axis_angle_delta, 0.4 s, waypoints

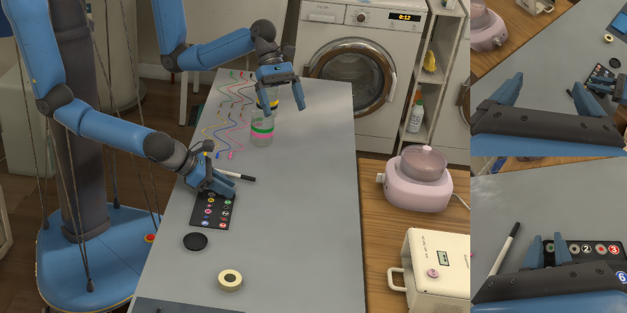R 561 45 31, 55 61 -57, 75 -67 0, 24. L 548 258 190, 67 -26 -69, -36 -93 0, 94. Camera 1404 -853 967, -56 61 -56, 71 70 6

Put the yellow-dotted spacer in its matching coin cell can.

right position: -0.1 0.4 1.0; rotation: -0.24 -0.01 0.97 12.3
left position: 0.0 0.0 0.0; rotation: 0.17 0.33 -0.93 0.7
